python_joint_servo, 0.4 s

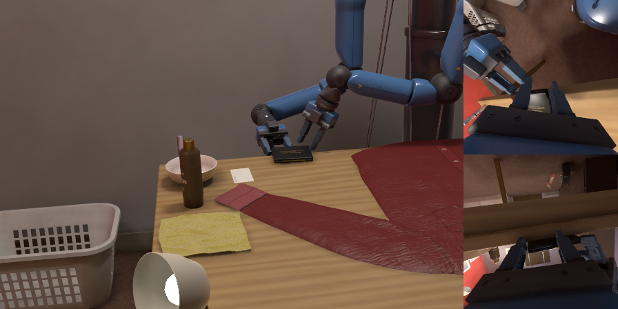R joints 46 -7 83 75 -92 -108, 420 -261 -6, 63 73 -25, -76 64 -4, 60. L joints -55 8 97 2 -80 59, 363 -194 20, 22 -36 -90, -4 92 -38, 36. Torso joints 645. Camera 2006 816 741, -73 -58 -36, -61 79 -6
right.servo_j([0.808, -0.130, 1.450, 1.303, -1.600, -1.878])
right.gripper.move(0.060)
left.servo_j([-0.954, 0.139, 1.696, 0.028, -1.394, 1.038])
left.gripper.move(0.036)
torso.move(0.645)

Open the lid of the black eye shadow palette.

right.servo_j([0.797, -0.124, 1.431, 1.301, -1.652, -1.840])
right.gripper.move(0.058)
left.servo_j([-0.950, 0.148, 1.687, 0.036, -1.347, 1.011])
left.gripper.move(0.034)
